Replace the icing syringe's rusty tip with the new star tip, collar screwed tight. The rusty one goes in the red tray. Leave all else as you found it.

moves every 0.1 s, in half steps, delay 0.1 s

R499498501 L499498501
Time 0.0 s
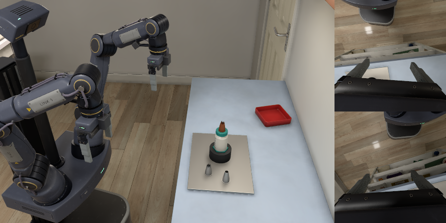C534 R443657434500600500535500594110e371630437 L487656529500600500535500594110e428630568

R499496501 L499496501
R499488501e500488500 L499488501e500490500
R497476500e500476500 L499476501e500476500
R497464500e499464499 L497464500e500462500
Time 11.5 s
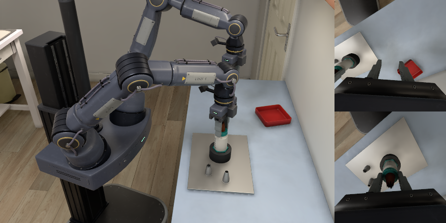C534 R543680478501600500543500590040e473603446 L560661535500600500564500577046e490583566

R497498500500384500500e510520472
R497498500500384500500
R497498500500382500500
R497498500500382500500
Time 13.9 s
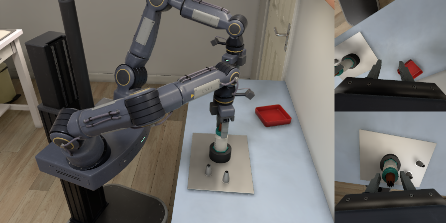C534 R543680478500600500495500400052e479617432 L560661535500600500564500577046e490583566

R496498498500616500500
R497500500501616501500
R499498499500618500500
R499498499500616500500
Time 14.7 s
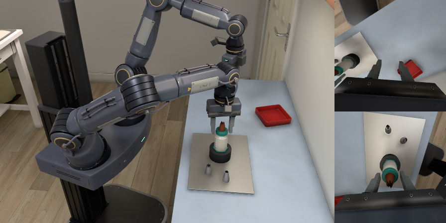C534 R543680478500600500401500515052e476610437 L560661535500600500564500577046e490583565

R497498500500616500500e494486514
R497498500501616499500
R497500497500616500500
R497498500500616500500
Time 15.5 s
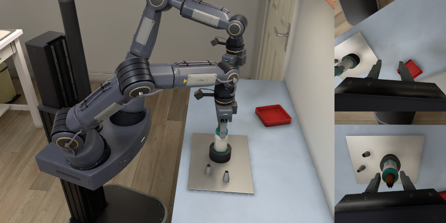C534 R542680478500600500516500599052e473603445 L560661535500600500564500577046e490583565

R497498500500618500500
R497498500501616499500
R497498500501616499500
R497498500500616500500
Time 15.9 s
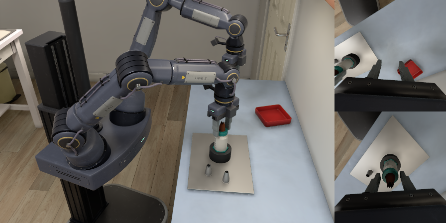C534 R543680478500600500588500547052e471600451 L560661535500600500564500577046e490583565

R497498500500618500500
R499500499500618500500e496494522
R497500497501618499500
R496498498500618500500
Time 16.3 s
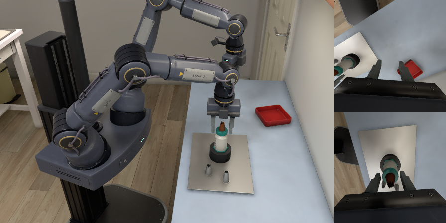C534 R543680478500600500594500465052e470598456 L560661535500600500564500577046e490583565

R497498500500616500500
R499498501500606500500
R497500500500582500500e495496537
R496498498500554500482e493496546
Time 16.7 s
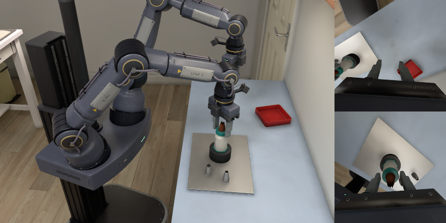C534 R543680478500600500542500409052e469597463 L560661535500600500564500577046e490583565

R497498500500530500500e493498544
hold
R499498499500502500500
hold
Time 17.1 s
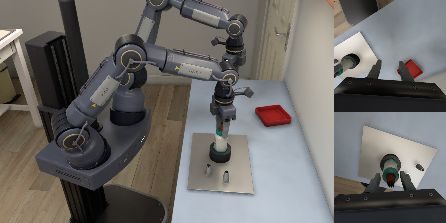C534 R543680478500600500524500403042e468596469 L560661535500600500564500577046e490583565

hold
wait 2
R497500500501500499490
hold
hold
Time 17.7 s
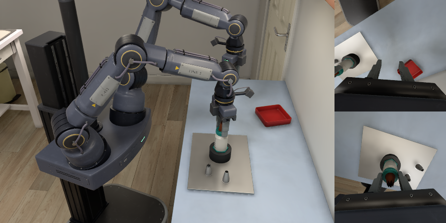C534 R543680478500600500524500403040e468596469 L560661535500600500564500577046e490583565

R497498500500472500500e499502514
R497498500499440499500
R497498500499408499500
R497498500500394500500
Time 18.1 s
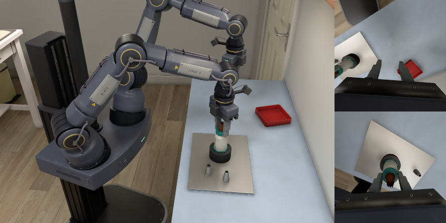C534 R542680478500600500557499418040e468596469 L560661535500600500564500577046e490583565

R499498499500384500500
R499498499500384500500
R497498500500382500500
R497498500501382499500
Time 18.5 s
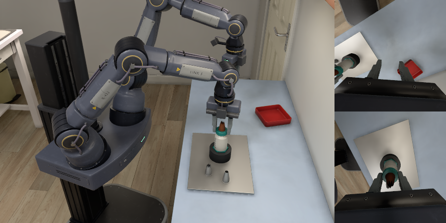C534 R543679478500600499599500488040e469597463 L560661535500600500564500577046e490583565

R497498500501384499500
R497498500500382500500
R497498500500382500500
R497498500501386501500
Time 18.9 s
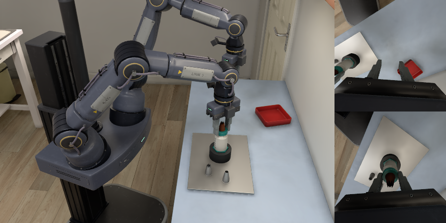C534 R543679478501600500576500565040e470598457 L560661535500600500564500577046e490583565

R497498500501382501500
R497498500500384500500
R497498500500384500500
R497498500500384500500
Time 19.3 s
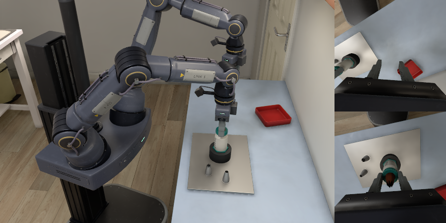C534 R543679478500600500503500600040e471600451 L560661535500600500564500577046e490583566

R497498500500382500500
R496498498500380500500
R496498498500384500500
R497498500500382500500
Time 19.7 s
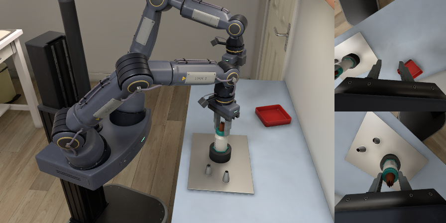C534 R543679478501600500427501569040e472602446 L560661535500600500564500577046e490583566

R497498500500384500500e511522474
R497498500500382500500
R496498498500384500500
R497498500500382500500
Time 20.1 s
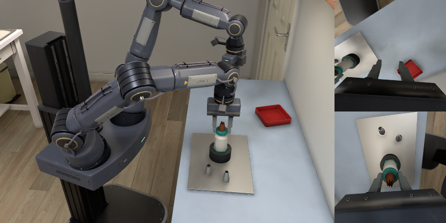C534 R543679478501600500400501504040e474605442 L560661535500600500564500577046e490583566

R497498500499380501500
R497498500499382501500
R496498498500384500500
R496498498500384500500
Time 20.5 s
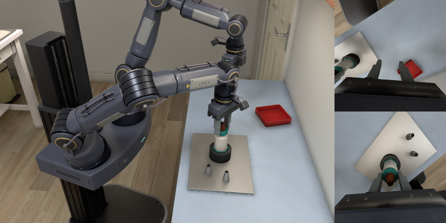C534 R543679478500600500439500421040e476609437 L560661535500600500564500577046e490583566

R496498498500382500500e513528478
R497498500500386500500
R499498499500402500500e512528481
R499498499500422500512
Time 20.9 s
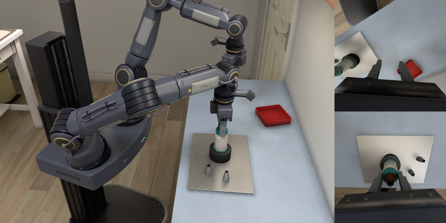C534 R542679478500600500513500401040e478614433 L560661535500600500564500577046e490583566

R497498500500456500500
R497498500500492500500
R497498500500530500500
R497498500500558500500
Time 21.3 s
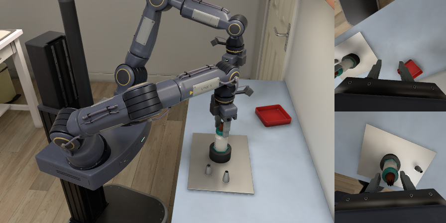C534 R542679478500600500523500403052e478615433 L560661535500600500564500577046e490583566

R497498500500586500500
R499498499500606500500
R499498499500614500500
R497498500500618500500e494486514
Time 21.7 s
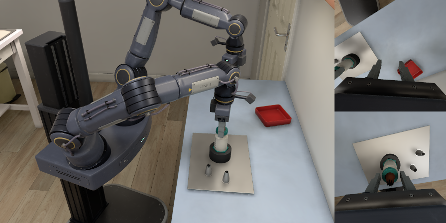C534 R543679478500600500464500407052e477613435 L560661535500600500564500577046e490583565

R497498500500616500500
R497500500500618500500
R499498499500618500500
R497498500500616500500
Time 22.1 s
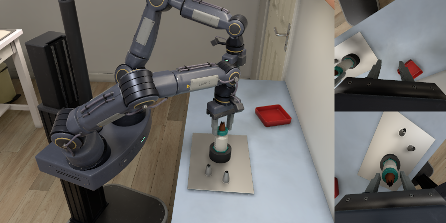C534 R543679478500600500407500463052e476609438 L560661535500600500564500577046e490583566

R497498500500618500500
R497498500500616500500
R499498499500616500500e495488515
R496498498500616500500
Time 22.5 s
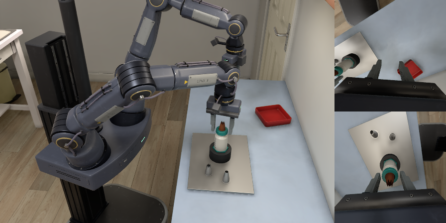C534 R543679478500600500415500553052e474604443 L560661535500600500564500577046e490583566

R497500500500618500500
R497498500500616500500
R497498500500616500500
R499498499500618500500
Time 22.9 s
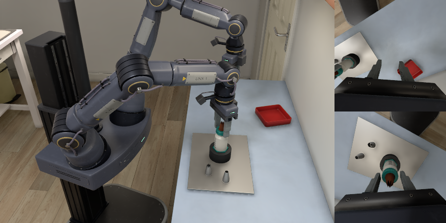C534 R542679478500600500484500599052e472601448 L560661535500600500564500577046e490583565

R497498500500616500500
R497498500500616500500
R497498500500618500500
R499500499501616499500e496494520
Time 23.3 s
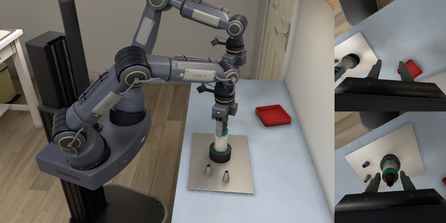C534 R542679478500600500562500578052e471599454 L560661535500600500564500577046e490583565

R499498499501616499500
R496498498500618500500
R496498498500616500500
R497500500500616500500
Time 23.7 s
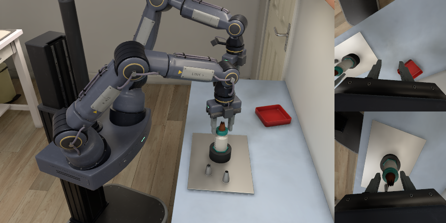C534 R543679478500600500599500517052e470597458 L560661535500600500564500577046e490583565

R497500500500618500500
R497498500500618500500
R497498500500616500500
R499498499500612500500
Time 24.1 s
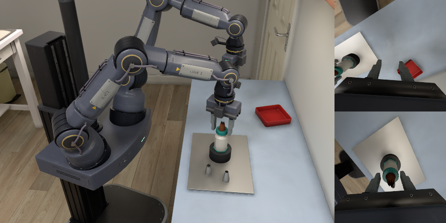C534 R542679478500600500572500430052e468596466 L560661535500600500564500577046e490583565

R499498499500596500500
R497498500500568500482
R496500498500540500500
R497500500500520500500e499502517
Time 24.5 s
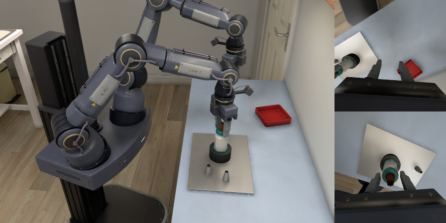C534 R543679478500600500529500404052e468596470 L560661535500600500564500577046e490583565

hold
R497498500
hold
hold
hold
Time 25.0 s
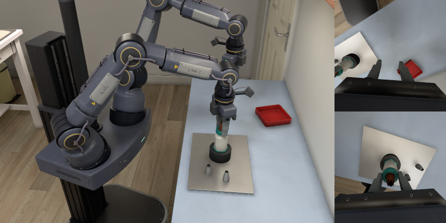C534 R543679478500600500523500403041e468596472 L560661535500600500564500577046e490583565

R497498500499500499490
hold
hold
hold
R497498497500470500500
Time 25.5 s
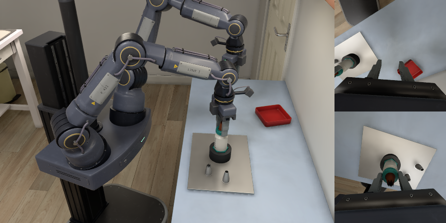C534 R542679478500600500523500403041e468596473 L560661535500600500564500577046e490583565

R497498497500438500500
R499498499500412500500
R499498499500394500500
R499496499500386500500
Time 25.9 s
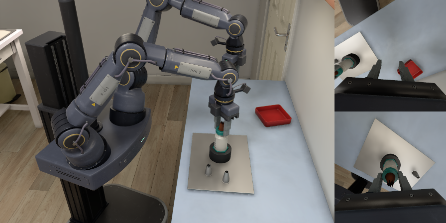C534 R542679478500600500565500424041e468596468 L560661535500600500564500577046e490583565

R497496500501382499500
R497496500501382499500
R497496500500384500500
R497498500500380500500
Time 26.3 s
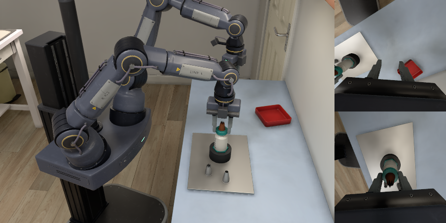C534 R542679478500600500600500497041e469597462 L560661535500600500564500577046e490583565

R497498500500382500500
R497498500501384499500
R497498500500384500500
R497498500500382500500
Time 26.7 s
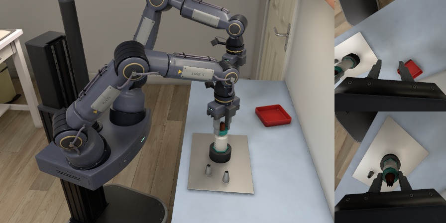C534 R543679478501600500569500572041e470598456 L560661535500600500564500577046e490583566

R497498500500382500500
R497498500501382501500
R497498500501384501500
R497498500500384500500
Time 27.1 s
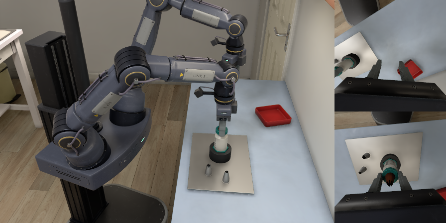C534 R543679478500600500492500600041e471600450 L560661535500600500564500577046e490583566

R497496500500386500500
R496496498500384500500e510520469
R496498498500382500500
R496498498500384500500
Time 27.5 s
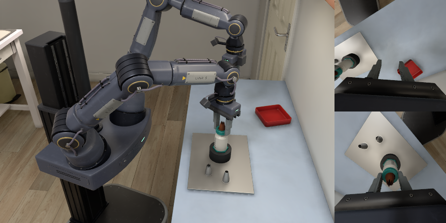C534 R543679478501600500421501561041e473603444 L560661535500600500564500577046e490583566

R497498500499382501500
R497498500499384501500
R496498498500382500500
R496498498500384500500
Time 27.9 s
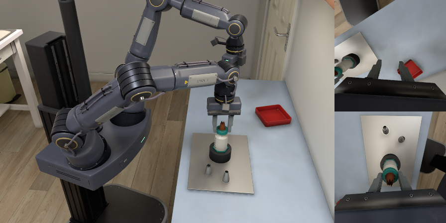C534 R543678478500600500402500482041e474606440 L560661535500600500564500577046e490583566

R496498498500382500500
R497498500499382501500
R496498498500382500500
R496496498499382499500e512524481
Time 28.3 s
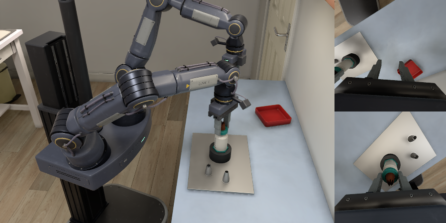C534 R543678478500600500447500415041e476610437 L560661535500600500564500577046e490583566

R497494497499384499500
R499494499500400500500
R499492499500422500500
R497494500499454499500
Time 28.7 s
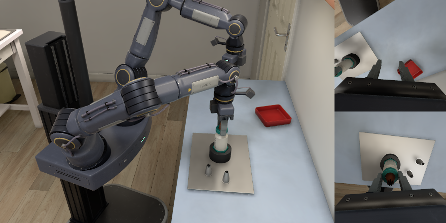C534 R542678478500600501520501402041e477614434 L560661535500600500564500577046e490583566

hold
hold
R499498499500500500500
hold
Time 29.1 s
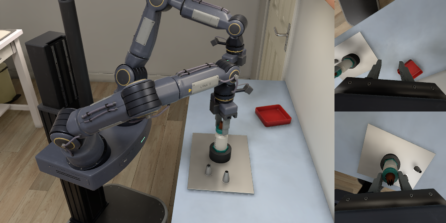C534 R542677478500600500533500406041e477614434 L560661535500600500564500577046e490583566

hold
R497502500
R497506500499500499511
R497506500500504500500
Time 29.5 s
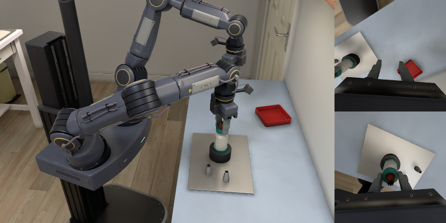C534 R542678478500600500533500406041e477614434 L560661535500600500564500577046e490583566

R499502499500512500500
R499498499500532500500
R497498500500556500500
R497498500500580500500
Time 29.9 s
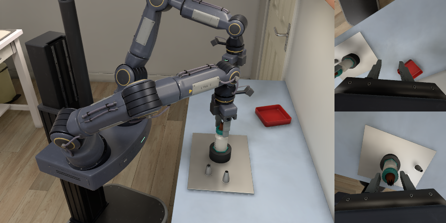C534 R543679478500600500523500403052e477614434 L560661535500600500564500577046e490583566

R497498500500596500500
R497498500500602500500
R497498500500604500500
R497498500500604500500e495488510
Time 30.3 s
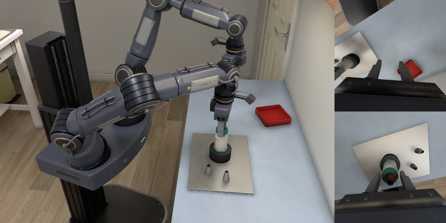C534 R542679478500600500452500412052e476609438 L560661535500600500564500577046e490583566

R499498499500604500500
R497498500500604500500
R497498500500604500500
R497498500500606500500
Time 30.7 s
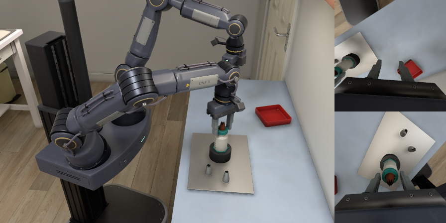C534 R543679478500600500405500469052e475606441 L560661535500600500564500577046e490583565

R497498500500604500500
R497498500500604500500
R496498498500604500500
R499498499500602500500
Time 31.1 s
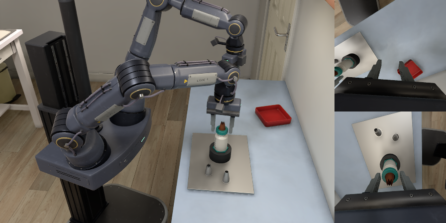C534 R542679478500600500409500541052e473603445 L560661535500600500564500577046e490583565

R499498499500602500500
R497498500500586500500
R497498500500564500483
R497498500500540500500
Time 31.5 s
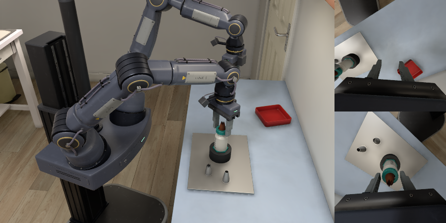C534 R542678478500600500454500589052e472601449 L560661535500600500564500577046e490583565

R499498499500520500500e500502497
R497498500500508500500
hold
hold
